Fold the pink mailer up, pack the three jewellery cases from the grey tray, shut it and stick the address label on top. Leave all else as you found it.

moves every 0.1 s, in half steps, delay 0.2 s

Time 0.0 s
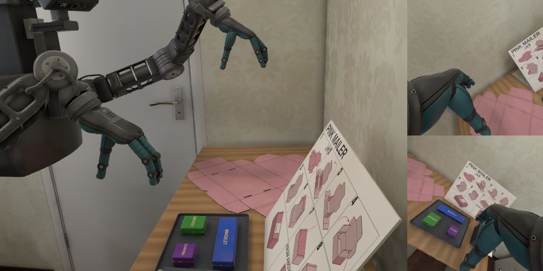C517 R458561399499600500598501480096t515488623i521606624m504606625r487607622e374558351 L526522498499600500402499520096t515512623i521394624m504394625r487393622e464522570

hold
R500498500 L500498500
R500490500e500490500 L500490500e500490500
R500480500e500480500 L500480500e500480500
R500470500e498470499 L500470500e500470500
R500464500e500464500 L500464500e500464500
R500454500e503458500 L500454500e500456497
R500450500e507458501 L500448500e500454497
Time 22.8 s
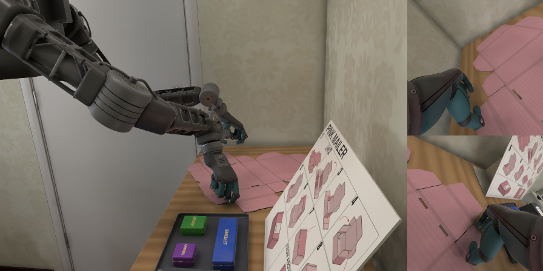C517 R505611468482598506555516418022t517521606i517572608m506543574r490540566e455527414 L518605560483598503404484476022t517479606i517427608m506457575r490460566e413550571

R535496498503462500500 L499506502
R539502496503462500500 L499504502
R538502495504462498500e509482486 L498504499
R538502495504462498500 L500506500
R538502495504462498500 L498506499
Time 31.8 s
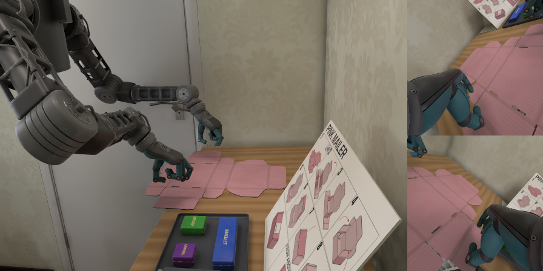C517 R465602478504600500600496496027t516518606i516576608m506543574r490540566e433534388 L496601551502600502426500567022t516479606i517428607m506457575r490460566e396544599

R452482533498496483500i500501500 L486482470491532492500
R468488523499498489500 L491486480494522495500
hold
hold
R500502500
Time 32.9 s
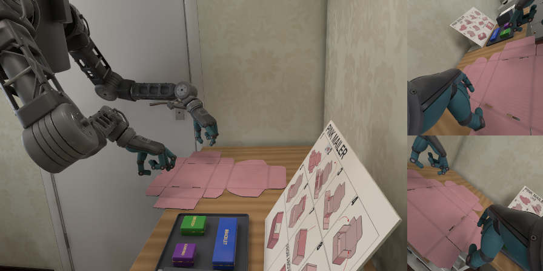C517 R457599484513599500599487498029t515516607i516578608m506543574r490540566e431539394 L494598545507600497440506580040t518489619i516412622m505455596r490462581e396543602

Lt498513500m500462510r499447518
Lt498505499i502498500m500481500r500475501
Lr500487498
Li500499500
R499500502501500498500 Li500503501m500499500r500497499
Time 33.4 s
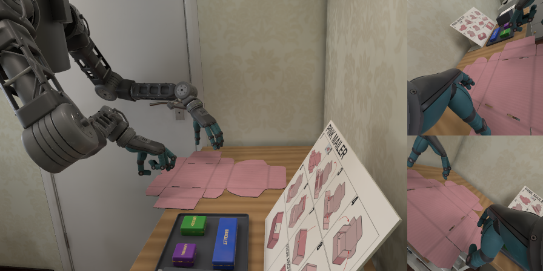C517 R457599484513599500599487498029t515516607i516578608m506543574r490540566e431539394 L494598545507600497440506580096t515512623i521394624m504395625r488399623e396543602

R494504516501498496500e506506515 L498504496500508500500t500498501i500502501m500502500
R489508530500498490500t501499500i500501500e505516532 L496506492502514501500t500495501i500504501m500505500r500504500
R487508541500500487500e501522543 L496506489502518501500
R484510541500500487500t500499500 L496506489502518501500t500495502i500503501m500502500r500505500
R486510543500498487500 L496508489502520501500t501483504i500507502m500504501
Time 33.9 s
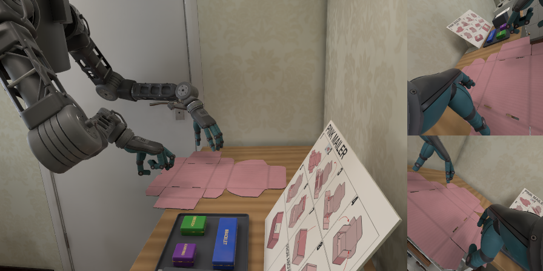C517 R455600488519598500598481499030t516516607i516578608m506543574r490540566e432542399 L493598544506600497447506584094t515509624i521401626m504398625r488398622e398542601

R485512540499498489500i500501501 L496506489502520501500t500496500i500498499m500505500r500504500
R485510540499500489500t500499501 L497506487502520501500r500503500
R485510540500500487500 L497506487502518501500i500498498m500504500r500505500
R485510540500498487500 L497508487501518498500t500500499i500501499m500505500
R485510540500498487500t500499501i500500501e497512544 L496508489501518498500t500496500i500508500m500505500r500505500
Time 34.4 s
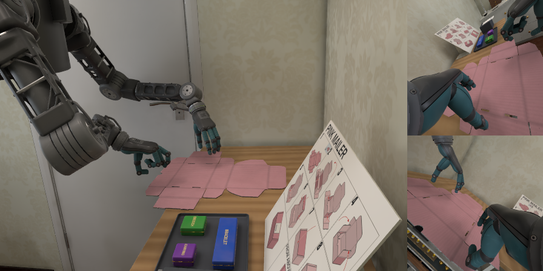C517 R452603500531595500595469500032t516515608i516579609m506543574r490540566e429548410 L492600541504600498463504593084t515503624i521403626m504404626r488405622e402542600

R487510541502498488500 L496506489502520501500t500495500i500504500m500505500r500504500
R487510541502500488500i499500501 L498506490502520501500t500495500i500504500m500505500r500505500
R487514538499500489500 L496508489502520501500t500496500i500503500m500505500r500504500
R487516538499498489500i499501501 L496508489502518501500t500495500i500504500m500505500r500505500
R488520537500498490500e477516538 L496510489502518501500t500495500i500504500m500504500r500504500
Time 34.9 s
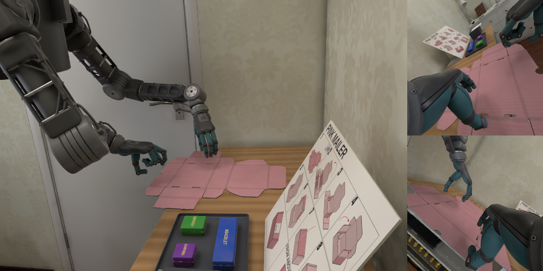C517 R449605510541591500591459501033t516514609i515580610m506543574r490540566e427551422 L491602538504600498480503598070t515496624i521409626m504412625r488412622e406542598

R490526531500500490500 L499510489503518500500t500496500i500504500m500505500r500505500
R492534522501500493500 L496512489503520500500t500496500i500504500m500504500r500504500
R497538513 L496514489502520501500t500496500i500504500m500505500r500505500
R502536504 L498518490502516501500t500496500i500504500
R502532501 L498522490502512501500t500496500i500504500
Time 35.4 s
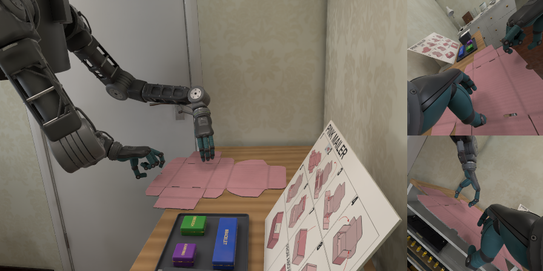C517 R447612516546589501589454501033t516514609i515581611m506543574r490540566e422554430 L490605536503600499495501600059t515490624i521415626m504418626r488418622e410542595

R500522500 L498526493500508500500i500504500
R500514500 L500528497500504500500t501491499i500504499m500503499
R500508500 L499520502t500499500i500501500m500501500
L500510500i500501500
Lm500499500
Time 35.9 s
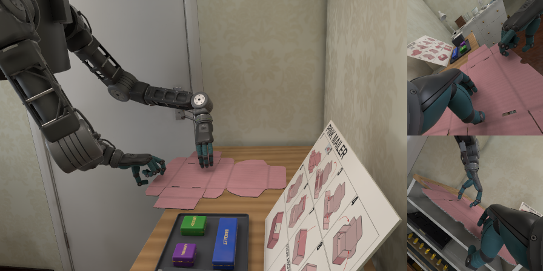C517 R448617516546589501589454501033t516514609i515581611m506543574r490540566e420555431 L490611535503600499501500600046t516483624i521421625m504422625r488420622e412543592

R500500500
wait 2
L500504500
L500512500
L501520498
L501522498
